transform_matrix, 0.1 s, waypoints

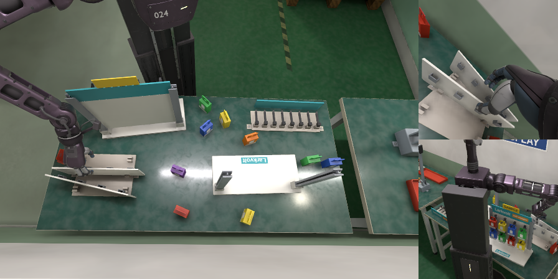R 295 -415 179, 0 0 -100, 91 -42 0, 42, tips 12 12 104, 20 66 105, 5 67 105, -9 33 55, -18 33 50. Base. Camera 615 -139 920, -30 18 -94, 41 91 4
matrix: 0.425 0.905 0.000 0.295 0.905 -0.425 -0.002 -0.415 -0.002 0.001 -1.000 0.179; gripper: 0.042; thumb: 0.012 0.012 0.104; index: 0.020 0.066 0.105; middle: 0.005 0.067 0.105; ring: -0.009 0.033 0.055; little: -0.018 0.033 0.050
base: 0.000 0.000 0.000

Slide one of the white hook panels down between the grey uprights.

matrix: 0.422 0.907 -0.001 0.299 0.907 -0.422 -0.006 -0.423 -0.006 0.002 -1.000 0.170; gripper: 0.033; thumb: 0.012 0.017 0.104; index: 0.020 0.061 0.105; middle: 0.005 0.062 0.105; ring: -0.009 0.033 0.056
base: 0.000 -0.001 -0.001
